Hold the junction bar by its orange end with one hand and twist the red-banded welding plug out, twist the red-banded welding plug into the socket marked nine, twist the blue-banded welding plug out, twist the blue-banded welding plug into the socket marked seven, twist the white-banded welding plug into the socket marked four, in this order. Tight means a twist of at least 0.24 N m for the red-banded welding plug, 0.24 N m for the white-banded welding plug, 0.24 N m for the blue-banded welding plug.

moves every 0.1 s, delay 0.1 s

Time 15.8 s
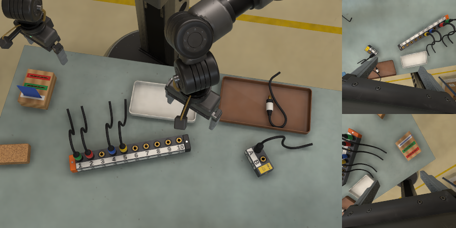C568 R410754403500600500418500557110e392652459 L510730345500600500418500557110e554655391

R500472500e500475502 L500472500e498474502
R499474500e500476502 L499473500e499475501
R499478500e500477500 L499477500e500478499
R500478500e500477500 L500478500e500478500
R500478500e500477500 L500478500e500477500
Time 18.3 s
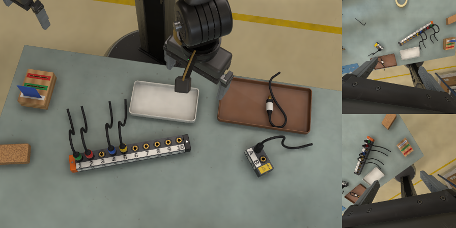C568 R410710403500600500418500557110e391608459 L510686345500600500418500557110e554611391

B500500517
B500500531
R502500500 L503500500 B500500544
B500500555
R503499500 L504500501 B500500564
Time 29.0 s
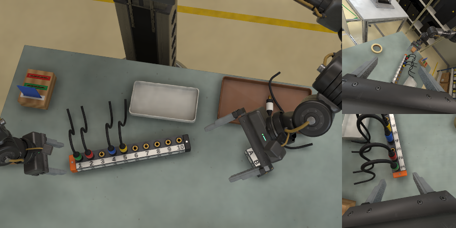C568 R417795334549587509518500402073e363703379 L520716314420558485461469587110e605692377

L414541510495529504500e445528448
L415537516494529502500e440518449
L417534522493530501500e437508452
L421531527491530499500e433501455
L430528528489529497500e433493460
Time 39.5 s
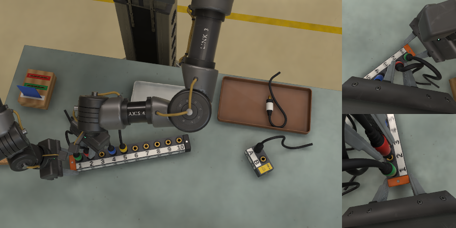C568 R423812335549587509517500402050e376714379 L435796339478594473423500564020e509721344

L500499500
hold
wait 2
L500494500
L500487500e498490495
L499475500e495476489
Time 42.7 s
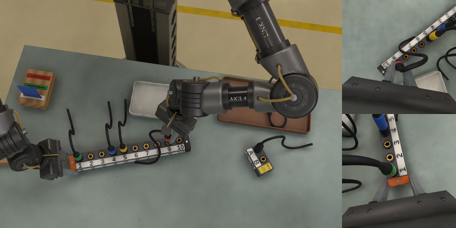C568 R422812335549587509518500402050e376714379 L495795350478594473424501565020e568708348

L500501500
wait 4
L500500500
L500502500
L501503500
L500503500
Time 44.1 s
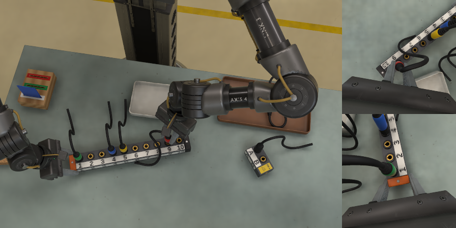C568 R422812335549587509518500402050e376714379 L495798350478594473424501565020e568710349

L501505500
L501506500
L500506501
L500504501
hold
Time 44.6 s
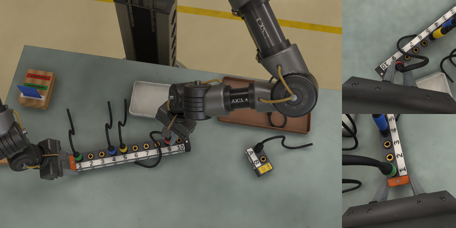C568 R422812335549587509518500402050e376714379 L495800350478594473424500565020e569712350

hold
hold
L500501500500506500500
L500501500500513500500
L500501500499523499500
L500501500500531499500
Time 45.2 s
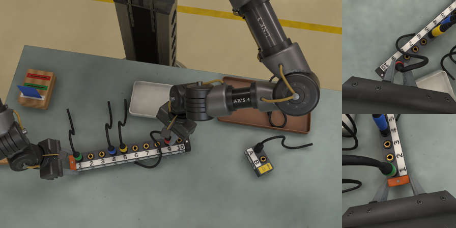C568 R423812335549587509518500402050e376714379 L495800350476594475429500571020e571712351

L500501500500538500500
L500502501499541500500
L500502501499543500500e500488495
L500502501499543500500
L500501501499543500500
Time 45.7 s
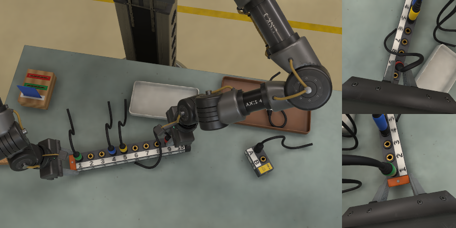C568 R422812335549587509518500402050e376714379 L495800350466594491476500597020e575707352

L500501501499543500500
L501501501499543500500
L501501500499543500500
L501501500499543500500e472490482
L501501500499543500500
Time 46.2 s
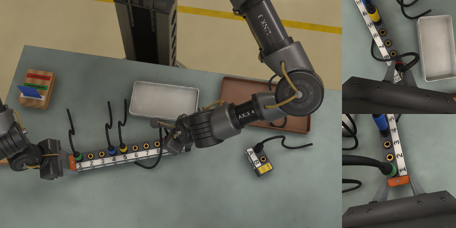C568 R423812335549587509518500402050e376714379 L495800350470594518553500585020e568703346

L501501500499541500500
L501501500499538500500
L501501500499532500500
L501501500500525500500
L501501500500520501500
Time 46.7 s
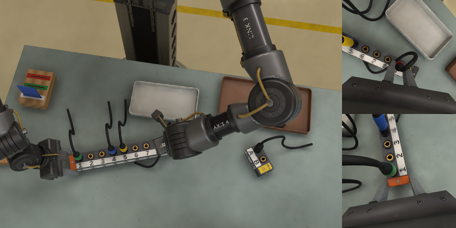C568 R423812335549587509518500402050e376714379 L495801351487594533594500535020e553699338

L501501500499517501500e484495494
L500500500500494500500
R500500500
hold
hold
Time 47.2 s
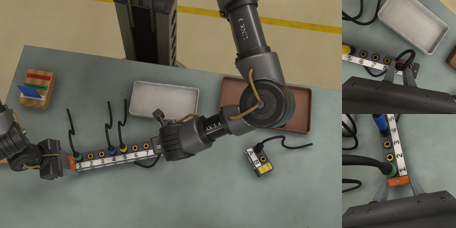C568 R422812335549587509518500402050e376714379 L495801350491594534597500525020e550698337

hold
L500500501500504500500
L500500501500509500500
L500500501500513500500
L500500501500513500500
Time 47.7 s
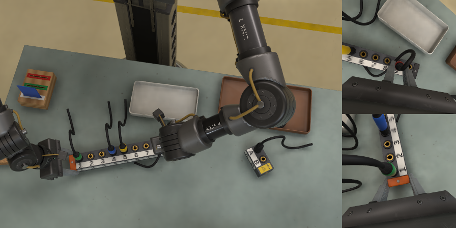C568 R422812335549587509518500402050e376714379 L495801350492594534597500523020e549698336

L500500501500509500500
hold
hold
L500500500500501500516
hold
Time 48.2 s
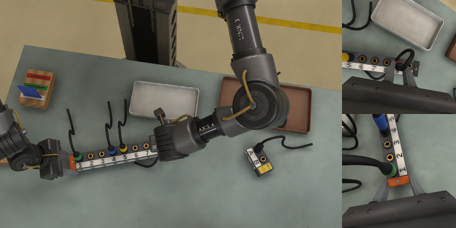C568 R422812335549587509518500402050e376714379 L495801350496593535599500512020e545697336

hold
hold
hold
L500497499
L500494498
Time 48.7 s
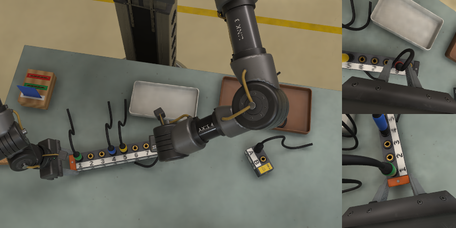C568 R422812335549587509518500402050e376714379 L495801350496593535599500511036e545697336

L500489496
L501483494
L501475491
L501469489
L501465488499500500500
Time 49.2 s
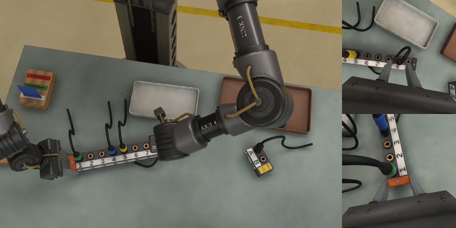C568 R422812335549587509518500402050e376714379 L496792347496594535599500511036e547693335

L498462488499500500497
L491466490497499499497
L481472493494498498500
L468481497489496497500
L457488501486495496494
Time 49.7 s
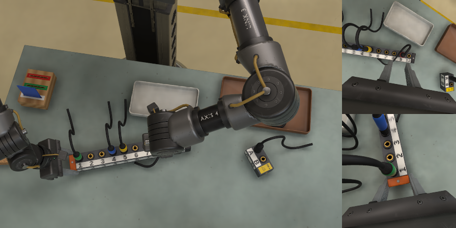C568 R422812335549587509518500402050e376714379 L491776343497596529599500513033e547682334

L449495504484494495500
L445499505482494495500e432496494
L444500505481494496500e427495499
L446500505481494497500e422492505
L453502505484494497500e427490509
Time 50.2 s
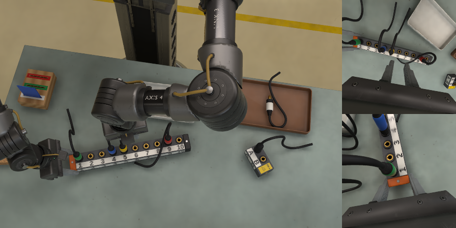C568 R423812335549587509518500402050e376715379 L466775344503600500597497523027e520679331

L463505503487495498500e442495512
L476507501491497499500e461500510
L486508500494499500500e477504507
L495508500e491507503
L499505499e498507501
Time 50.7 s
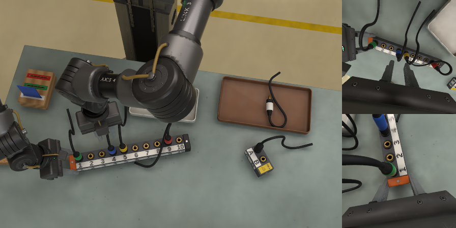C568 R422812335549587509518500402050e376714379 L452778346506598483596500529027e495677336

L500503499e500502500
Le500499500
hold
hold
hold
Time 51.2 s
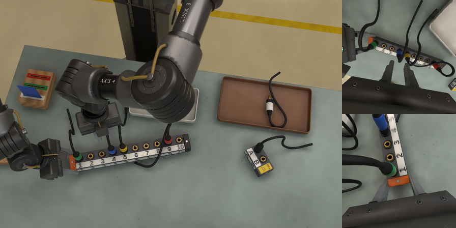C568 R422812335549587509518500402050e376714379 L451779345505598483596500529027e494679336

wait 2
L500502500500499500500
L501507499
L501515498500498500500
L501522497
L501527496
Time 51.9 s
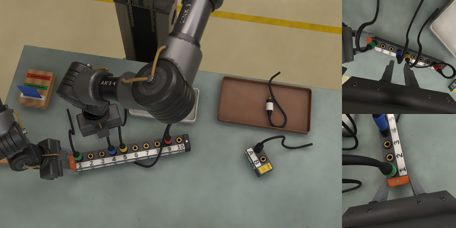C568 R422812335549587509518500402050e376714379 L452781345505598483595500530027e494681336

L502529495
L502525496
L501521496500500500500
L501516498
L501514498
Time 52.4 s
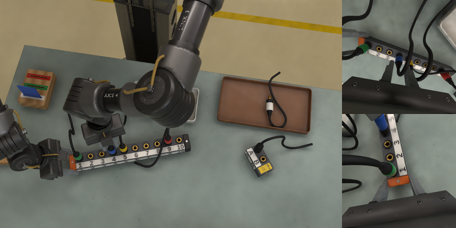C568 R422812335549587509518500402050e376714379 L452794343506598484595500531027e495691337

L501512498
L501512498
L501509499
L501506499
hold
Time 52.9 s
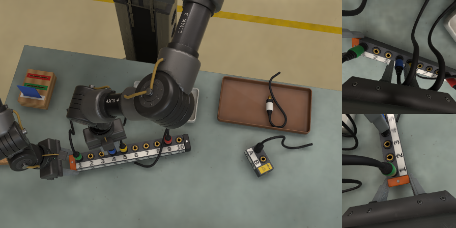C568 R422812335549587509518500402050e376714379 L453800342506598484595500531027e494695338

hold
hold
L501500500500500500473
hold
hold
hold
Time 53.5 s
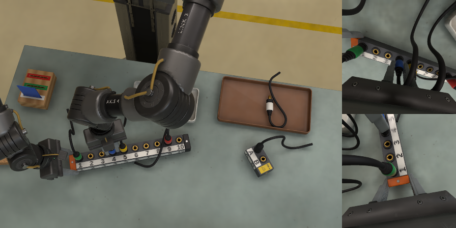C568 R423812335549587509518500402050e376714379 L453800342506598484595500531020e495695338

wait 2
L501500500500495500500
L501500500500488500500
L501500500500477500500
L501500501500469500500
L501500501500462500500
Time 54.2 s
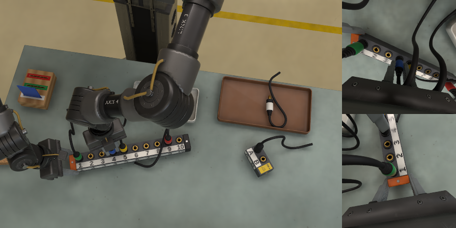C568 R423812335549587509518500402050e376714379 L453800342508598485590500544020e494697338

L501500501500459500500e494509504
L501500501500458500500e494504503
L501500501500458500500e494499502
L500500501500459500500
L500500501500459500500e498501501
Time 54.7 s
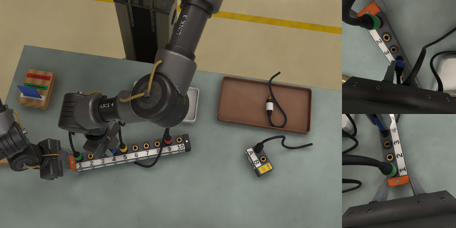C568 R423812335549587509518500402050e376714379 L453800342516598493542500591020e492699340

L500500501500459500500e500500500
L500500501500458500500
L500500501500459500500e505501498
L500500501500459500500
L500500501500461500500e509503498
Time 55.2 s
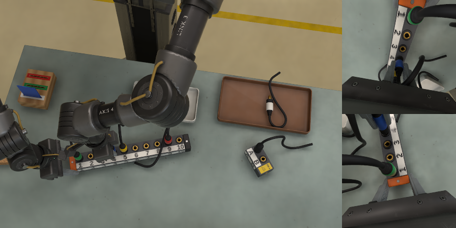C568 R423812335549587509518500402050e376714379 L453800342517598505474500596020e493700340

L500500501500465500500
L500500501500471500500
L500500500500477500500
L500500500500482500500
L500500500500486500500
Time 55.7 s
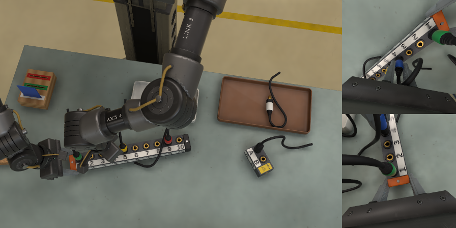C568 R423812335549587509518500402050e376714379 L453800343512598513427500568020e497703339

L500500500500491500500
hold
hold
hold
hold
L500500500500502500500
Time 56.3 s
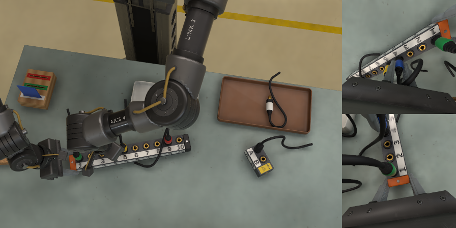C568 R423812335549587509518500402050e376714379 L453800343510598514419500558020e499704339

L500500500500505500500
L500498500500506500500
L500496500
L500493500e499492498
L500492500e499488497
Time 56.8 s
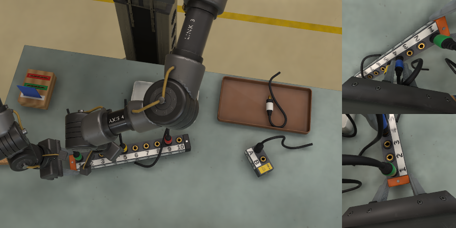C568 R423812335549587509518500402050e376714379 L453799343511598514422500563020e498703339

L500490500e498485496
L500490500e500488497
Le500492498
L500497501
hold
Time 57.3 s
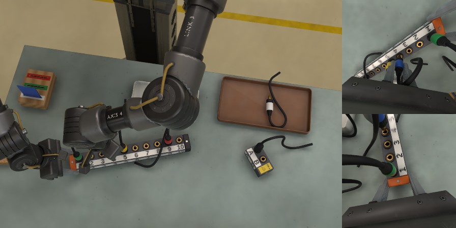C568 R423812335549587509518500402050e376714379 L453796343511598514422500563020e498698337

L500499500
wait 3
L499495500
L499488500500501500500e500488498
L500477500e500476495
L501469500500502500500e502469494
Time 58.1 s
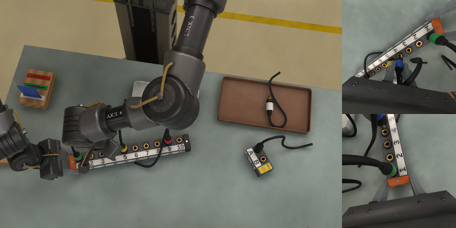C568 R423812335549587509518500402050e376714379 L453795343511598514422500563020e498696337

L503461500e503461493
L507458499e507460493
L517463499500501500500
L528472499
L541484498501501500500
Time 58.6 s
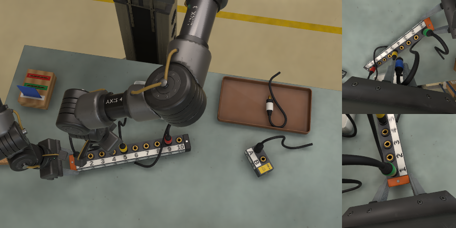C568 R423812335549587509518500402050e376714379 L456776343511599513424500565020e502679334

L548495497
L546508498
L537518500e531508498
L524528503
L512533505
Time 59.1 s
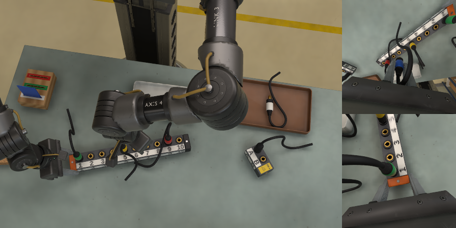C568 R423812335549587509518500402050e376714380 L476776342511598514424499565020e521678331

L504535509
L500532511
L498526512
L498520510
L498514507
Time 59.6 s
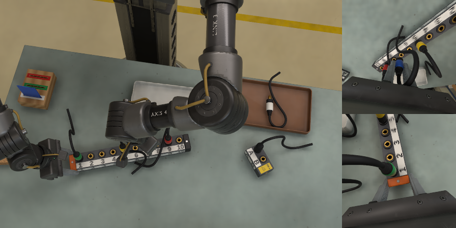C568 R423812335549587509518500402050e376714380 L479791346511598514424499565020e521689332

L499509503
L499505501
L500503500
hold
hold
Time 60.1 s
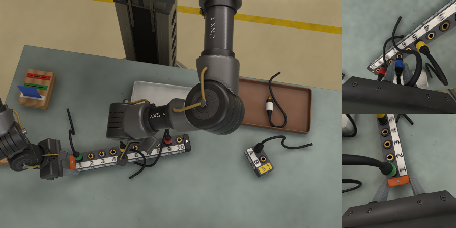C568 R423812335549587509518500402050e376714379 L478796347511598514424499566020e520693332

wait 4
L500501501499500500500
L501502501
L501503501499500500500
L501503500
L500503500
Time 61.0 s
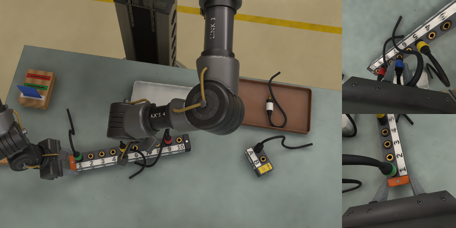C568 R423812335549587509518500402050e376714379 L479797348511599513424500565020e521694333

L500503500
L500503500
L500504500
L500505500
L500505500
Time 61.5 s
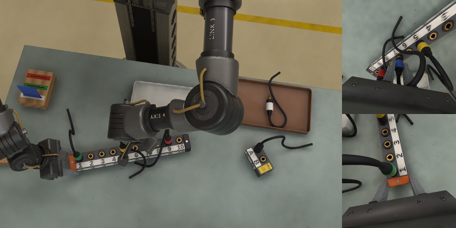C568 R423812335549587509518500402050e376714379 L479798348511599512424500565020e520695333

L500505500
L500504500
hold
hold
hold
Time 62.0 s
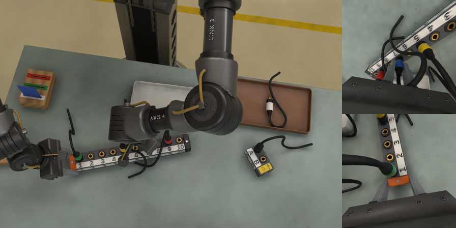C568 R423812335549587509518500402050e376714379 L479800348511599512424500566020e520696333

L500502500
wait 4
L500502500500505500500
L501502500500512500500
L501502500500523500500
L501502500500532500500
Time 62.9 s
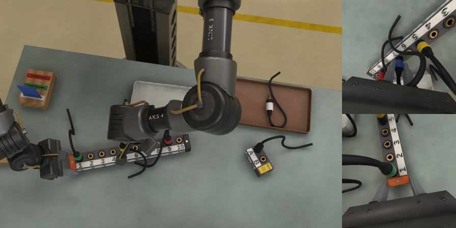C568 R423812335549587509518500402050e376714379 L479800347512599512429500570020e519696333

L501502500500539500500
L501502500500542500500
L501502499500543500500
L500502499500544500500e493501501
L500502499500543500500
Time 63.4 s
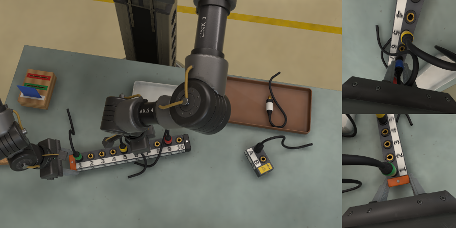C568 R423812335549587509518500402050e376714379 L479800347516599501491500600020e513693333

L500502499500543500500
L500502500500543500500e502502500
L500502500500543500500
L500502500500544500500
L500502500500544500500e508504500
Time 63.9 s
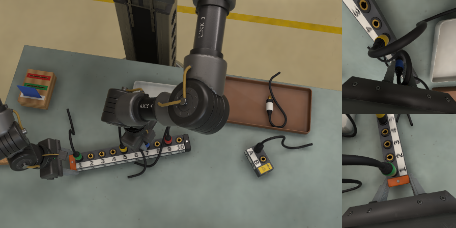C568 R423812335549587509518500402050e376714379 L479800347513599490559500581020e512694333

L500502500500542500500
L500502500500538500500
L500502500500532500500
L500502500500526500500e511502499
L500502500500521500500e513507500
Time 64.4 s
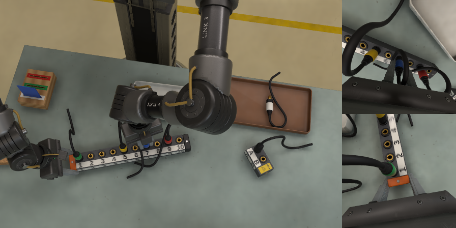C568 R423812335549587509518500402050e376714379 L478800346505599484595500532020e516694333

L500502500500517500500e514510501
L500502501500512500500
hold
hold
hold
